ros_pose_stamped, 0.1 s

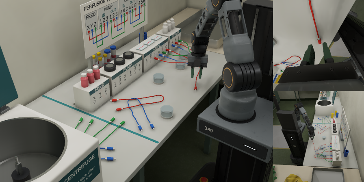R -157 -313 70, 17 9 -98, -48 88 0, 27. Base. Camera 1169 426 903, -65 -55 -53, -64 77 -2
pose: {position: {x: -0.1572, y: -0.3133, z: 0.0704}, orientation: {x: -0.245, y: 0.965, z: 0.022, w: 0.091}}
gripper: {position: 0.0266}
base: {forward: 0.0000, left: 0.0000, turn_left: 0.000}

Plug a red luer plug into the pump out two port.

pose: {position: {x: -0.1548, y: -0.3115, z: 0.0553}, orientation: {x: -0.245, y: 0.965, z: 0.022, w: 0.091}}
base: {forward: 0.0000, left: 0.0000, turn_left: 0.001}
